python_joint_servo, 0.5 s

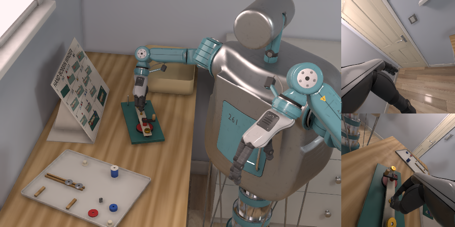R joints -50 33 64 83 97 -85 -94, 65 -596 69, -6 0 -100, 82 57 -5, 4, tips 15 32 124, 16 58 125, 7 45 63. L joints 106 56 -52 116 84 -111 54, 426 267 504, 0 0 -100, -100 0 0, 96, tips 15 12 123, 21 -106 124, 4 -106 125. Torso joints 344. Base. Camera 1133 766 1188, -56 -62 -55, -76 65 5
right.servo_j([-0.879, 0.580, 1.126, 1.450, 1.694, -1.485, -1.633])
right.gripper.move(0.004)
right.move_thumb(0.015, 0.032, 0.124)
right.move_index(0.016, 0.058, 0.125)
right.move_middle(0.007, 0.045, 0.063)
left.servo_j([1.858, 0.970, -0.899, 2.019, 1.458, -1.933, 0.943])
left.gripper.move(0.096)
left.move_thumb(0.015, 0.012, 0.123)
left.move_index(0.021, -0.106, 0.124)
left.move_middle(0.004, -0.106, 0.125)
torso.move(0.344)
base.move(0.000, 0.000, 0.000)

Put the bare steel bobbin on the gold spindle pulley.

right.servo_j([-0.851, 0.581, 1.106, 1.407, 1.698, -1.480, -1.672])
right.gripper.move(0.000)
right.move_thumb(0.017, 0.045, 0.120)
right.move_index(0.018, 0.047, 0.121)
left.servo_j([1.859, 0.966, -0.900, 2.018, 1.457, -1.934, 0.945])
